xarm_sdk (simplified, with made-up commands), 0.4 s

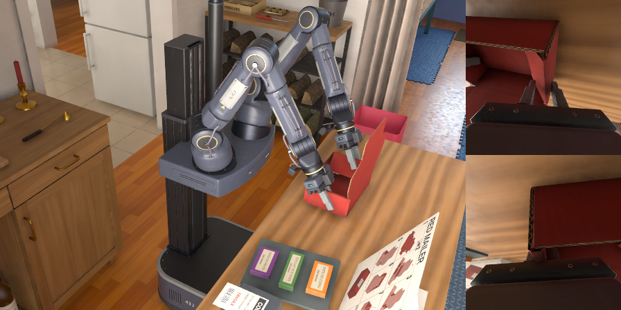R 507 -148 27, 57 -2 -82, 5 100 1, 13. L 517 67 64, 52 -27 -81, 17 96 -21, 32. Base. Camera 782 -1352 990, -39 74 -55, 87 49 3
right.set_servo_cartesian([507.1, -147.8, 27.3, 179.4, 34.7, 176.5])
right.set_gripper_position(100)
left.set_servo_cartesian([517.3, 67.4, 63.9, -165.7, 32.9, 177.6])
left.set_gripper_position(244)
base.move(0.0, 0.0, 0.0)

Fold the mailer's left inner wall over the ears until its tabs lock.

right.set_servo_cartesian([508.2, -149.5, 19.8, 179.8, 36.0, 176.9])
right.set_gripper_position(99)
left.set_servo_cartesian([522.9, 66.0, 49.2, -177.5, 34.9, 177.9])
left.set_gripper_position(148)
base.move(0.0, -0.1, 0.0)
